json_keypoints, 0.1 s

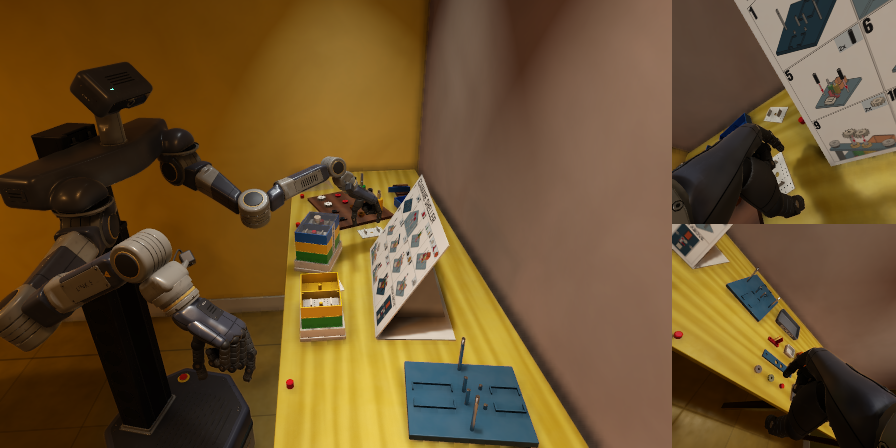R 546 -505 242, 3 -24 -97, 99 14 -1, 39, tips 15 9 124, 15 84 125, 6 43 74, -10 40 66, -22 39 60. L 657 376 92, 0 0 -100, -90 -44 0, 47, tips 15 -4 124, 15 -89 126, 6 -44 74, -10 -40 66, -21 -39 59. Base. Camera 847 -990 795, -19 87 -46, 98 20 -2
{"right": {"points": [543.0, -476.9, 359.0, 516.9, -509.5, 242.7, 575.6, -501.3, 242.3], "thumb": [15.1, 9.4, 124.4], "index": [15.1, 83.9, 125.2], "middle": [6.4, 43.5, 74.2], "ring": [-10.1, 40.4, 66.1], "little": [-21.7, 38.8, 59.6]}, "left": {"points": [657.2, 376.3, 211.9, 626.9, 361.3, 92.0, 686.9, 390.7, 91.8], "thumb": [14.8, -4.3, 124.4], "index": [14.6, -88.6, 125.6], "middle": [6.4, -43.6, 74.1], "ring": [-10.1, -40.1, 65.9], "little": [-21.5, -39.5, 59.1]}, "base": [0.0, 0.0, 0.000]}

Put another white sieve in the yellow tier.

{"right": {"points": [542.9, -477.0, 359.1, 516.8, -509.7, 242.8, 575.3, -501.5, 242.4], "thumb": [14.8, 8.9, 124.5], "index": [15.2, 83.3, 125.2], "middle": [6.5, 43.5, 74.3], "ring": [-10.2, 40.5, 66.2], "little": [-21.5, 38.8, 59.6]}, "left": {"points": [662.5, 423.9, 196.1, 632.3, 408.8, 76.2, 692.0, 439.1, 76.0], "thumb": [14.7, -4.3, 124.4], "index": [14.6, -88.8, 125.6], "middle": [6.4, -43.6, 74.2], "ring": [-10.2, -40.2, 65.6], "little": [-21.6, -40.0, 58.7]}, "base": [0.1, 0.2, 0.000]}
